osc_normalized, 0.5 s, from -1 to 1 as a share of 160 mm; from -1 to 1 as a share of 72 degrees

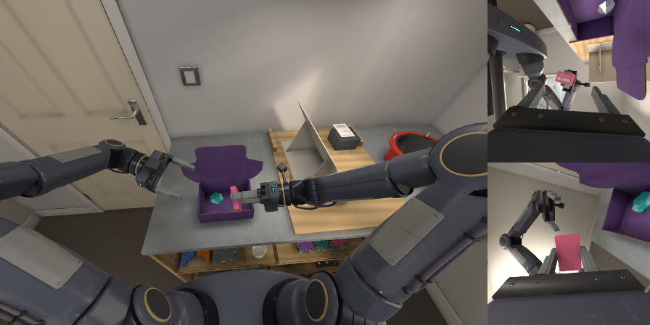R 337 -12 237, 7 98 -19, 26 -20 -95, 44. L 399 152 259, -26 -90 -34, 94 -32 12, 92. Base. Head -4 48. Camera 51 -6 717, 67 -5 -74, -8 -100 0

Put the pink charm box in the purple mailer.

[0.243, 0.438, 0.008, 0.134, 0.159, -0.185, 0.28, -0.019, -0.048, -0.041, -0.091, 0.109, 0.091, -0.67, 0.000, 0.000, 0.000, 0.000, 0.000]
